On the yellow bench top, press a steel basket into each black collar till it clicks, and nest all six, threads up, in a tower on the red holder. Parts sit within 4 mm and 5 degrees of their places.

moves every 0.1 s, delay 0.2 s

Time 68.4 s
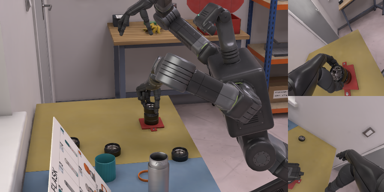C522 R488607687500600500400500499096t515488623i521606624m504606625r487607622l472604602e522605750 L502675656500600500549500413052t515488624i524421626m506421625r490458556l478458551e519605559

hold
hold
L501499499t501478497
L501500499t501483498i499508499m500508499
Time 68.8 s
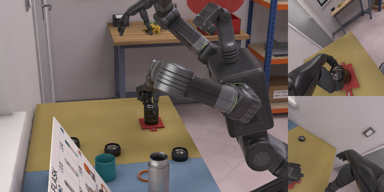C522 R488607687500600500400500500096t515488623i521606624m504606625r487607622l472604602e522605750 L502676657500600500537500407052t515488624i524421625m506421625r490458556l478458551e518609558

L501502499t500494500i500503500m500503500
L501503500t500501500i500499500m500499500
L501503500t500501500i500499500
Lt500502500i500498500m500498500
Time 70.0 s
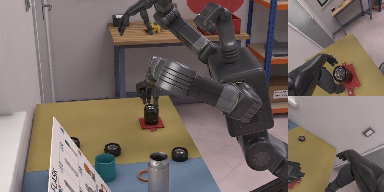C522 R488607687500600500400500499096t515488623i521606624m504606625r487607622l472604602e522605750 L502670655500600500538500407072t515497625i524410625m506410625r490460561l478460555e520608555

L479495463500498500500r500500502l500500502e514514474
L476498458499498500500r500500502l500500501
L473499454499497500500r500500502
L472500451500497500500
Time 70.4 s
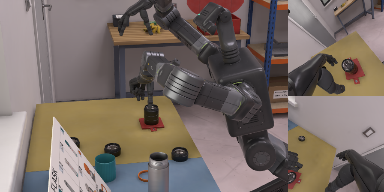C522 R488607687500600500400500499096t515488623i521606624m504606625r487607622l472604602e522605750 L495664644500600500540500408072t515497625i523410625m506410625r490460564l478461559e525611546

L472501451500497500500e517519477
L472505451499497500500e516517480
L473514453499497500500e512519484
L474522455500497500500e509520487
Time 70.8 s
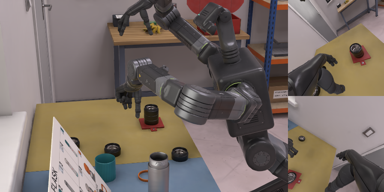C522 R488607687500600500400500500096t515488623i521606624m504606625r487607622l472604602e522605750 L482665621500600501544500410072t515497625i523410625m506410625r490460566l478461559e534622533

L478531461500497500500e507520489
L481533468e504518493
L487534477499499501500e502516495
L491531484499499501500e499513498
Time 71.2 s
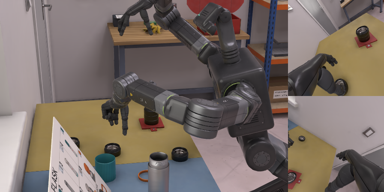C522 R488607687500600500400500500096t515488623i521606624m504606625r487607622l472604602e522605750 L472673605501600501547500412072t515497625i523410625m506410625r490460566l478461559e537628529

L495524491e500509498
L498516496
L500507499
hold
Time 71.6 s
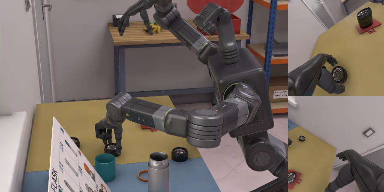C522 R488607687500600500400500500096t515488623i521606624m504606625r487607622l472604602e522605750 L467688597500600500548500412072t515497625i523410625m506410625r490460566l478461559e538634527

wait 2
L501499501
hold
L501499502
hold
L501498502
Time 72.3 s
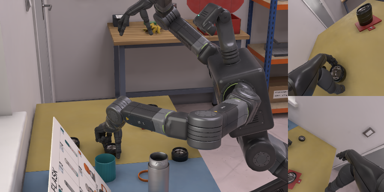C522 R488607687500600500400500499096t515488623i521606624m504606625r487607622l472604602e522605750 L467689597500600500548500413072t515497625i523410625m506410625r490460566l478461559e538634527

hold
hold
Lt500498500i500502500m500503500
Lt500492500i500508500m500508500
Lt500489500i500512500m500512500
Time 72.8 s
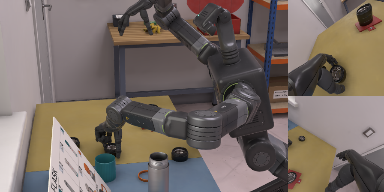C522 R488607687500600500400500499096t515488623i521606624m504606625r487607622l472604602e522605750 L467689597500600500548500412072t515497625i523410625m506410625r490460566l478461559e537634527

Lt500489500i500510500m500506500
Lt500496500i500505500m500505500
Lt500495500i500502500
Lt501483498i499508499m500508498r500499498l501500498
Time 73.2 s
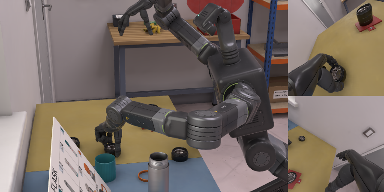C522 R488607687500600500400500500096t515488623i521606624m504606625r487607622l472604602e522605750 L467689597500600500548500412055t515489625i524420626m506420626r490460566l478461559e537634527

Lt502471495i499514498m500513497r500500497
L501498501t502469494i499515498m500515496l501500497
L501491501t502467493i499518497m500517496r500500497
L501481502t502468493r500500497l500500498
L504468506500499500500t502469493i498517497m500516496r500500497l500500498
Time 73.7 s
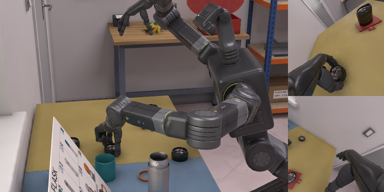C522 R488607687500600500400500500096t515488623i521606624m504606625r487607622l472604602e522605750 L467689597500600500548500413051t515487625i524420625m506420625r490460563l479461557e537634527

L509461513t502471494i498515497m500514496r500500497l500499498
L516459525500499500500t502474495i498513498m500513497l500499498e499481506
L522464536500498500500t502477496i498512498m500512497r500499497l500499498e495476510
L526476545500497500500t502479497i498511499m500511498l500499498e492478512
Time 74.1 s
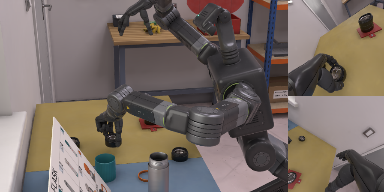C522 R488607687500600500400500500096t515488623i521606624m504606625r487607622l472604602e522605750 L469678600500600500549500413051t515487625i524421625m506421625r490460560l479460554e538631527

L529489549500497500500t501480497i499510499m500510498l500499498e488481515
L530498550500497499500t501481497m500509498r499499499e486481517
L530497550500497500500l500499499e484477522
L531499550500497500500r499499499e482477526
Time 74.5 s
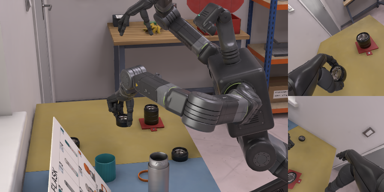C522 R488607687500600500400500500096t515488623i521606624m504606625r487607622l472604602e522605750 L479668617500600500552500415052t516488625i524421626m506421625r491459557l478459552e535622532

L531499550501497500500t501478497m500511498r500498499e482475531
L530500550501497500500t501477496i498512498m500511497e482473536
L529499548500497500500t501476496m500512497
L525499540500498500500
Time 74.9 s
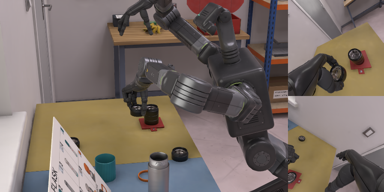C522 R488607687500600500400500500096t515488623i521606624m504606625r487607622l472604602e522605750 L493668640500600500556500417052t516488624i524421626m506421625r490457556l478458551e526609547

L520501530501498500500
L512502517
L506502508
hold
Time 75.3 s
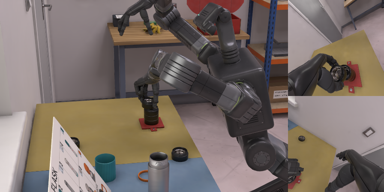C522 R488607687500600500400500500096t515488623i521606624m504606625r487607622l472604602e522605750 L501668654500600499559500419052t515488624i524421625m506421625r490457556l478458551e522603558

hold
hold
hold
hold
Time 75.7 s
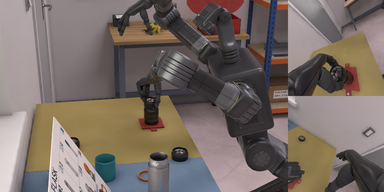C522 R488607687500600500400500499096t515488623i521606624m504606625r487607622l472604602e522605750 L502669657500600500559500419052t515488624i524421625m506421625r490457556l478458551e521602560

L501499499
L501499498
hold
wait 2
L501500500500502500500
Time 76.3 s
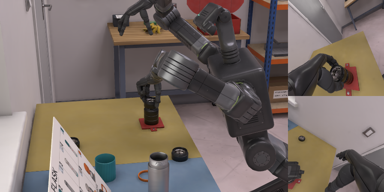C522 R488607687500600500400500500096t515488623i521606624m504606625r487607622l472604602e522605750 L502669656500600500559500419052t515488624i524421625m506421625r490457556l478458551e521602559

L501501501500505500500
L501502500500509500500
L501502500500513500500
L500502500500514500500e496510495
L501502500500513500500
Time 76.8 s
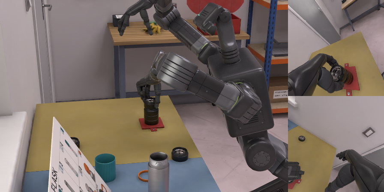C522 R488607687500600500400500500096t515488623i521606624m504606625r487607622l472604602e522605750 L502670656500600500553500415052t515488624i524421625m506421625r490457556l478458551e520604559

L501500499500508500500
hold
hold
hold
